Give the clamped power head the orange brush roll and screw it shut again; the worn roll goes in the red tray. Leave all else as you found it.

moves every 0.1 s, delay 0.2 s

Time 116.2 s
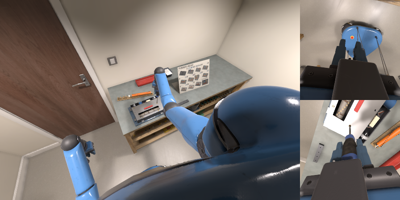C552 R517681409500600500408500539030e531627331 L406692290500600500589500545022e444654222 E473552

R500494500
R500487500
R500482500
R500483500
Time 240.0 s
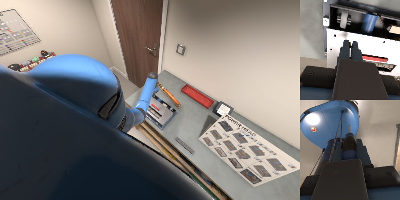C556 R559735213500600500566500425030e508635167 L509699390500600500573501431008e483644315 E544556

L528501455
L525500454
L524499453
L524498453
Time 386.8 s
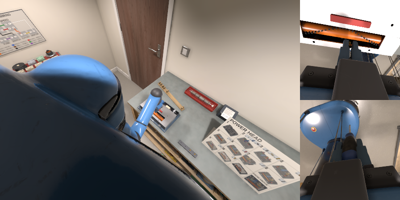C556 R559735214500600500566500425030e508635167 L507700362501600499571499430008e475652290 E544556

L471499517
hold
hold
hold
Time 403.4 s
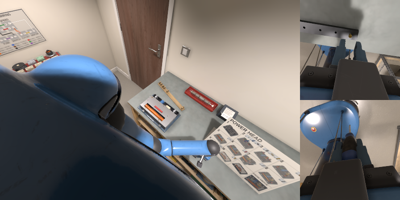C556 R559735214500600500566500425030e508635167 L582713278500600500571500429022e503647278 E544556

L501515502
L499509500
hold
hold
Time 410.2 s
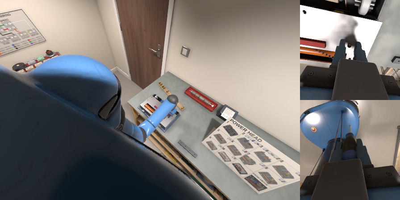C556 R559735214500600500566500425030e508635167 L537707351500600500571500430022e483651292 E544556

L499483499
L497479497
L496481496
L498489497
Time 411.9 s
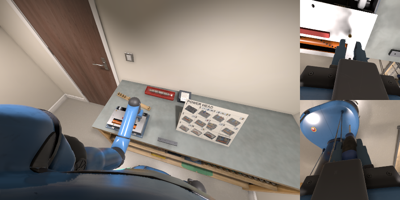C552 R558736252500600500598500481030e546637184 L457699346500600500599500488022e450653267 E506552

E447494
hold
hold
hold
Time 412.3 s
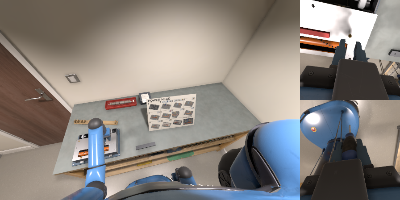C549 R546737271500600500598500517030e559638203 L418700322500600500597500525022e440654246 E485549

hold
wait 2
R500499500 L500499500
R500494500e499494500 L500495500e500495500
R500487500e499487500 L500487500e500487500
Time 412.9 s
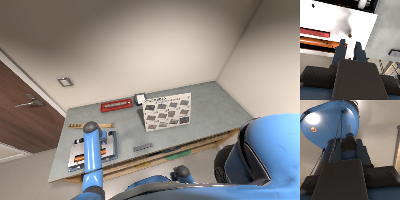C549 R545737272500600500598500519030e560638204 L416700320500600500596500527022e440654245 E484549

R500483500e500482500 L500482500e500482500
R500484500e500483501 L500484500e500483500
R500489500e500489500 L500490500e500489499
hold
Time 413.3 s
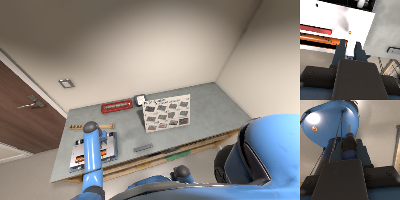C549 R545737272500600500598500519030e560638204 L416700320500600500596500527022e440654245 E484549

hold
hold
hold
hold
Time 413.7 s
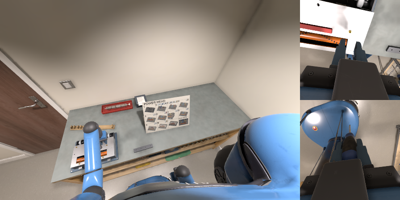C549 R545737272500600500598500519030e560638204 L416700320500600500596500527022e440654245 E484549

B499502500
B497505500
B495509500
B494512500
B492516500
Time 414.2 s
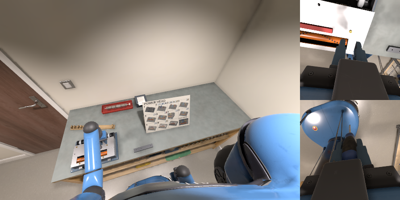C549 R545737271500600500598500519030e559638203 L416700320500600500596500527022e438654244 E484549

B489519500
B487522499
B486525499
B485529500
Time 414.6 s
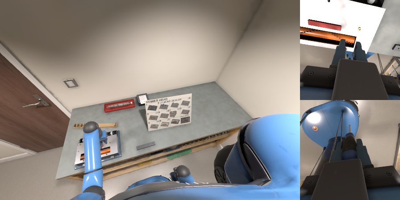C549 R545737271500600500598500519030e559638203 L416700320500600500596500527022e439654243 E484549

B484532500
B482534499
B481536499
B480538499
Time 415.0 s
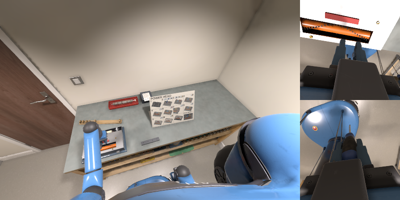C549 R545737272500600500598500519030e558638203 L416700320500600500596500527022e438654243 E484549

B479540499
B477541499
B476543499
B476544499
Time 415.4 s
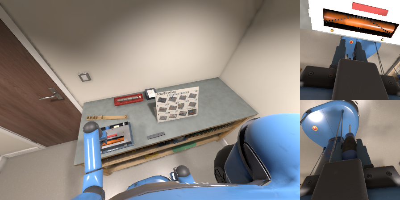C549 R545737272500600500598500519030e558638202 L416700320500600500596500527022e438654242 E484549

B476545499
B476545499
L500500500 B476545499
B476545499
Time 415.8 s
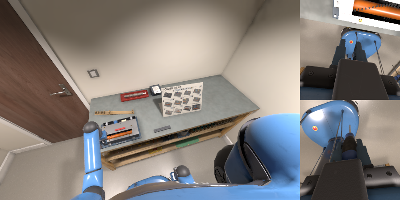C549 R545737272500600500598500519030e558638203 L416700320500600500596500527022e438654243 E484549

B476545499
B476544500
B477544500
B478542499
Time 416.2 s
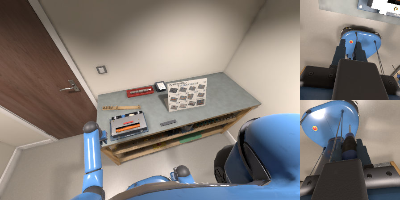C549 R545737272500600500598500519030e558638202 L416700320500600500596500527022e438654243 E484549

B478541499
B479539499
R501500500 B480537499
B481534499
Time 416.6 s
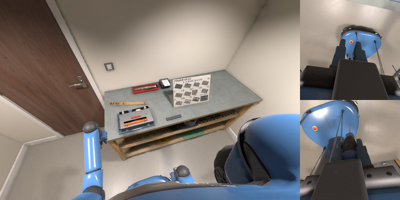C549 R546737272500600500598500519030e559638203 L417700320500600500596500527022e438654243 E484549

B483532499
B485529500
B486527500
B487524499
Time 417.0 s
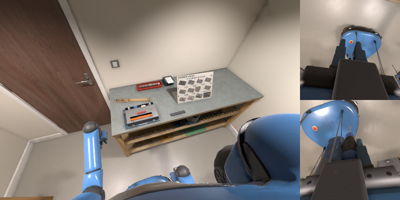C549 R546737272500600500598500519030e559638204 L417700320500600500596500527022e439654244 E484549

B489520499
B491517500
B493514500
B494510500
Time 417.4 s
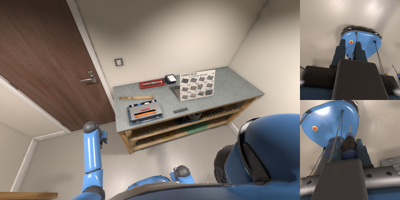C549 R546737272500600500598500519030e560638204 L417700320500600500596500527022e440654244 E484549

B496506500
hold
hold
hold
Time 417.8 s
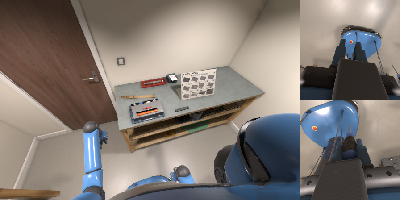C549 R546737272500600500598500519030e560638205 L417700320500600500596500527022e440654245 E484549

hold
hold
hold
R495490520502484500500 L500493486
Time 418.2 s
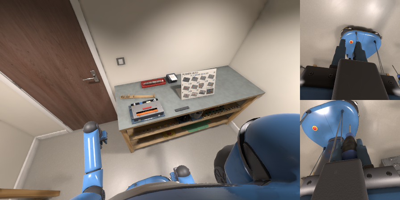C549 R545737271500600500598500519030e559638204 L416700320500600500596500527022e439654244 E484549

R490481542504469500500 L501486473
R488477549505464500500 L502484469500499500500
R487476547506463499500 L502485471
R487473545506462498500 L502490482
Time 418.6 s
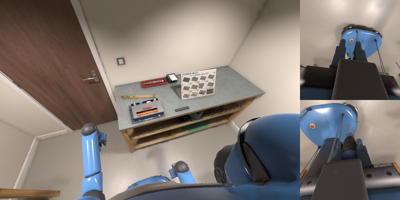C549 R543732283499600504588499548030e559642211 L417696313500600500596500527022e442655237 E484549

R487471544506462498500 L501497494500500500500
R487470542506462498500
R487469540506463497500 L499500501
R487469538506463495500
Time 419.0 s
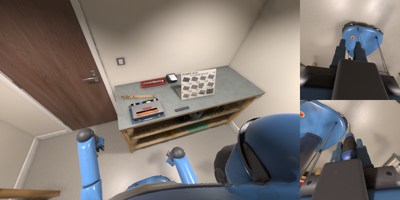C549 R537720303497599512547491588030e558648222 L417693306500600500596500527022e443655233 E484549

R486472537506464495500
R485479538504466495500
R483486540502468495500
R480492543501471495500
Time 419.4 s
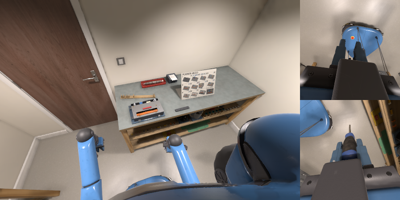C549 R531707320495598518493482598030e555652235 L417693306500600500596500527022e443655233 E484549

R478496545500473495500
R476495546499473495500
R475492545498474496500
R475488543498475496500
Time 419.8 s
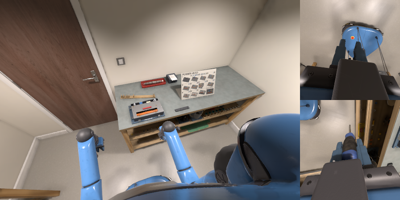C549 R522704339495599516450484585030e548655257 L417693306500600500596500528022e443655233 E484549

R475484542498475497500
R474480540499475497500
R474477539499475497500
R473474537498475497500
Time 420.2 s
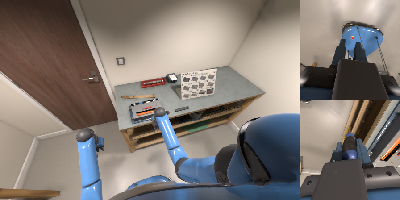C549 R510699358496599510420490560030e540652281 L417693306500600500596500527022e443655233 E484549

R473471534498476497500
R474468532499477498500
R475465530499477498500
R475462527498476498500
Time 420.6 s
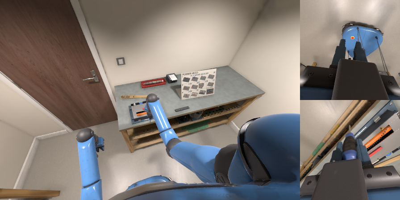C549 R499687374497600506404496526030e530642300 L417693306500600500596500528022e443655233 E484549

R475461524498477498500
R477464520498479499500
R480471517498481499500
R486493512499486499500
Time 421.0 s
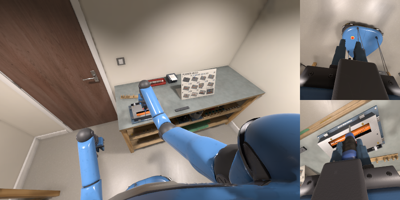C549 R487671386499600502400499491030e521628315 L417693306500600500596500527022e443655233 E484549

R492515506500492500500
R497526502500496500500
R500525500
R501515499
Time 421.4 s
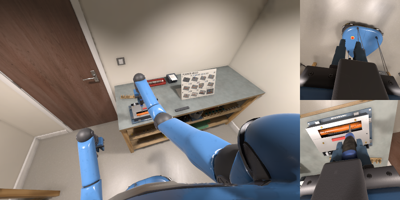C549 R482671390500600500404500473030e518623319 L417693306500600500596500527022e443655233 E484549

R500505499
hold
hold
R495500497
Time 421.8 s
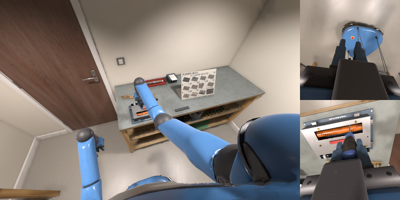C549 R482677390500600500404500472030e518624319 L417693306500600500596500527022e443655233 E484549

R489501494
R487502493500499500500
R488502494
R492504496
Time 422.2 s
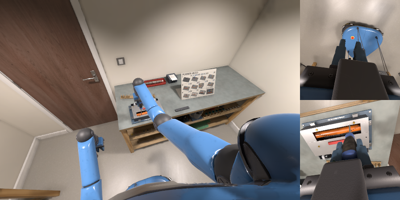C549 R479677389500600500404500472030e516624318 L417693306500600500596500527022e443655233 E484549

R497506499
R501505500
R501504500500503500500
R500503500500523500500
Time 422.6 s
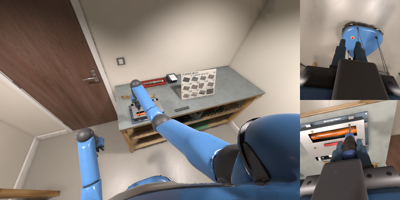C549 R476679388500600500404500471030e515624318 L417693306500600500596500528022e443655233 E484549

R500503500500544500500
R500503500500553500500
R500503500500555500500
R500503500500555500500
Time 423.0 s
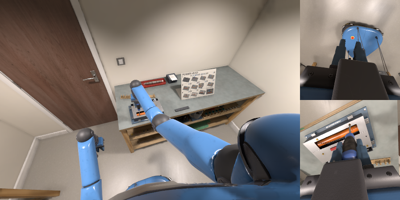C549 R476679388500600501401500515030e515623318 L417693307500600500596500528022e443655234 E484549

R500503500500556501500
R500503500500556501500
R500503501500555501500
R500503501499555500500
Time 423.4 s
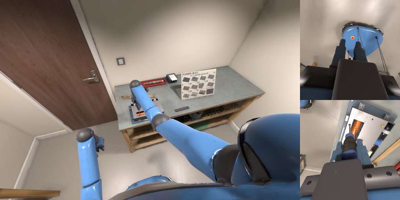C549 R476679388500600501445500583030e515623318 L417693306500600500596500527022e443655234 E484549

R500503501499555500500
R501503500500555500500
R501503500500556501500
R501503500500556501500
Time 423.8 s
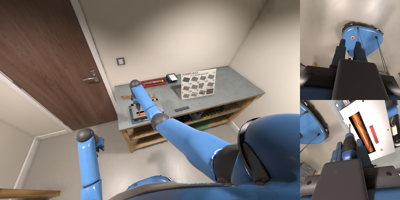C549 R476680388501600500524500597030e514622319 L417693306500600500596500528022e443655234 E484549

R501503500500555501500
R501503500500555500500
R501503500500556500500
R501503500500555500500
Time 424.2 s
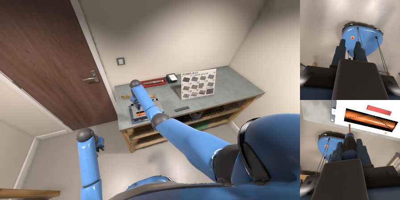C549 R476680388500600500588500547030e514623319 L417693306500600500596500527022e443655234 E484549

R501503500500555500500
R501502500500556501500
R501502500500555501500
R501502500500555500500
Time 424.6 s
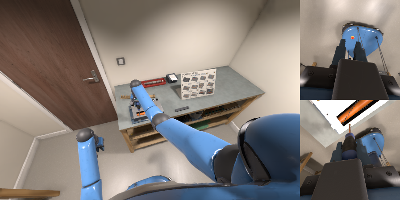C549 R476680388501600500594499466030e515623319 L417693306500600500596500528022e443655234 E484549

R500502499500556500500 L500500500
R500502499500556500500
R500502499500555500500
R501502499500555501500
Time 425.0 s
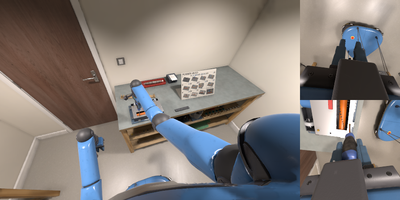C549 R476680388500600500538500407030e515623318 L417693306500600500596500527022e443655233 E484549

R501502499500555501500
R500502500500556500500
R500502500500552500500
R500502500500532500500
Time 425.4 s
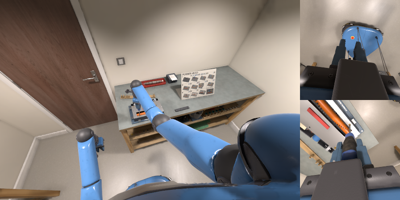C549 R476680388500600500457500410030e515623318 L417693306500600500596500528022e443655234 E484549

R500502500500511500500
hold
hold
R501498500500498500500
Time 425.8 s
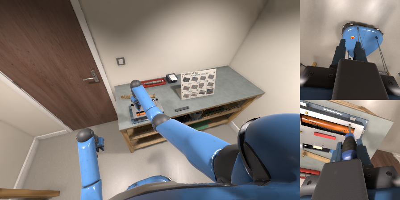C549 R476680388500600500426500433030e515623318 L417693306500600500596500527022e443655234 E484549

R501494500500491501500
R501494500500472500500
R500497500500454500500
R500499500500446500500
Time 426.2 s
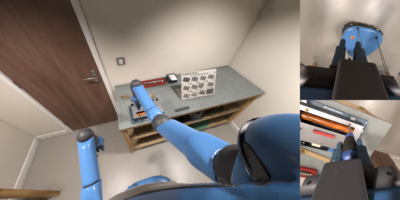C549 R477678388500600500441500419030e515624317 L417693306500600500596500527022e443655233 E484549

R500499500500444500500
R500499500500444500500
R500499500500444500500
R500499500500444500500
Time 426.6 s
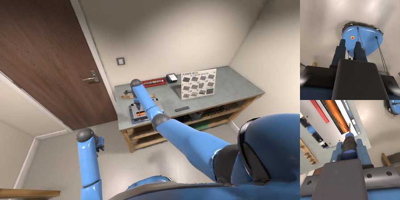C549 R476678388499600500521500402030e515623318 L417693306500600500596500527022e443655233 E484549

R500499500500444500500
R500500500500443499500
R500500500500444499500
R499499500500444500500
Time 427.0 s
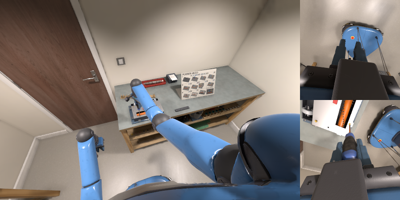C549 R476678388500600499588499452030e515623318 L417693306500600500596500528022e443655233 E484549

R499499500500444500500
R500499500500444500500
R500499500500444500500
R500500499500444500500
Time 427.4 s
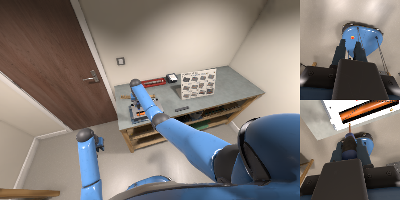C549 R476678388501600500594500535030e515622318 L417693306500600500596500527022e443655233 E484549

R500500499500443500500
R500499499500443500500
R500499500500444500500
R500500499500444500500
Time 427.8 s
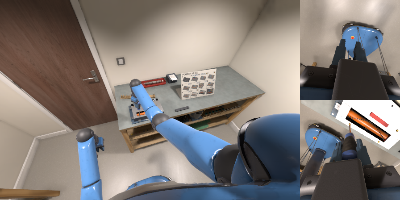C549 R476678388500600500534500594030e515623318 L417693306500600500596500528022e443655233 E484549

R500499499500444500500
R500499499500444500500
R500500500501448500500
R500504500501467500500
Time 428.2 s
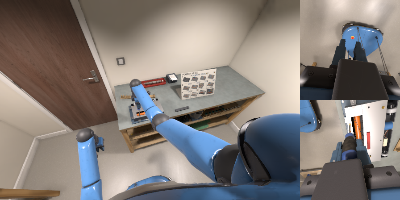C549 R476678388500600500452500588030e515623318 L417693306500600500596500528022e443655233 E484549

R500507499500492500500
R501505499500522500500
R500502500500546500500
R500502501500556500500
